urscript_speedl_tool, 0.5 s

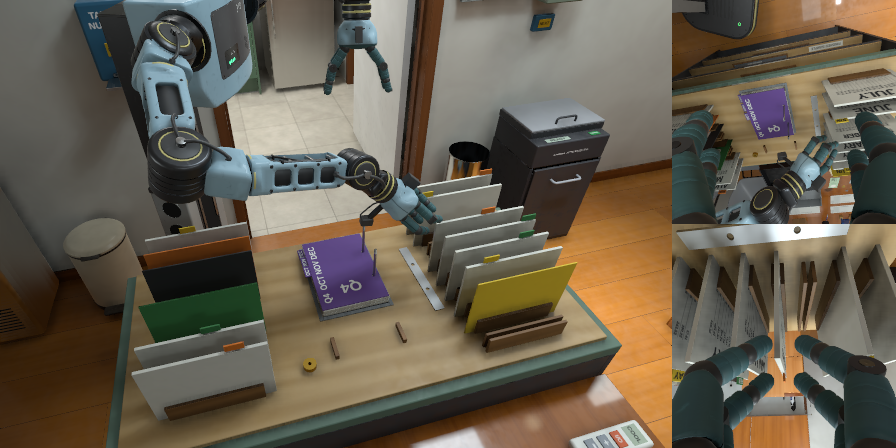R 185 595 714, 70 69 17, -22 -2 98, 17, tips 19 -17 131, 19 16 131, -19 16 131, -19 -17 131. L 41 396 934, 1 97 -23, 100 0 6, 112, tips 19 66 131, 19 -66 131, -19 -66 131, -19 66 131. Base. Camera 768, -1 65 76, 100 2 0

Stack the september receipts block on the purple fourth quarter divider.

speedl(in_tool([-0.003, -0.005, 0.002, -0.01, 0.01, -0.01]), a=5) # right
rq_move(217) # right
set_thumb([0.000, 0.000, 0.000]) # right
set_index([0.000, 0.000, 0.000]) # right
set_middle([0.000, 0.000, 0.000]) # right
set_ring([0.000, 0.000, 0.000]) # right
speedl(in_tool([0.000, 0.000, 0.000, 0.00, 0.00, 0.00]), a=5) # left
rq_move(0) # left
set_thumb([0.000, 0.000, 0.000]) # left
set_index([0.000, 0.000, 0.000]) # left
set_middle([0.000, 0.000, 0.000]) # left
set_ring([0.000, 0.000, 0.000]) # left
set_base([0.000, 0.000, 0.000])
